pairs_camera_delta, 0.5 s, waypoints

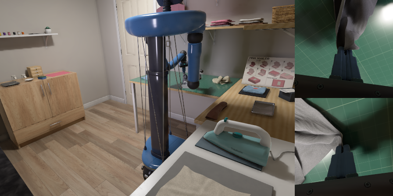R 494 -123 1772, 13 89 44, 70 23 -67, 2. L 434 -305 2067, 13 89 43, -98 18 -8, 3. Base. Camera 1380, -6 -93 -36

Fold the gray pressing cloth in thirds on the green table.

R: grip=+3 | L: position x=-21 y=+16 z=+24 rotation rx=-3.2 ry=-18.3 rz=-8.0 grip=+2 | base forward=+0 left=+0 turn_left=+0.0
